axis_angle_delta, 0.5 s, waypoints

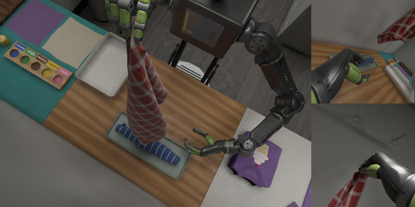R 502 -22 1553, 85 21 -49, 50 0 86, 0, tips 14 49 124, 22 54 127, 4 51 127, -12 47 122, -28 49 110. L 470 189 953, -19 -93 -31, -98 20 -1, 45, tips 15 -17 125, 21 -76 125, 4 -77 125, -13 -77 122, -28 -79 109. Base. Camera 658 96 1820, -26 -12 -96, -51 86 3

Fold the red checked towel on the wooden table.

right position: -0.4 0.4 0.1; rotation: 0.32 -0.73 0.60 0.1; thumb: 0.8 4.2 -2.7; index: -0.3 -2.7 -1.4; middle: 0.2 -1.6 -0.9; ring: 0.0 0.1 0.0; little: 0.0 0.0 0.0
left position: 0.0 0.0 0.0; gripper: 4.5; thumb: 0.0 0.0 0.0; middle: 0.0 0.0 0.0; ring: 0.0 0.0 0.0; little: 0.0 0.0 0.0
base: 0.0 0.0 0.0
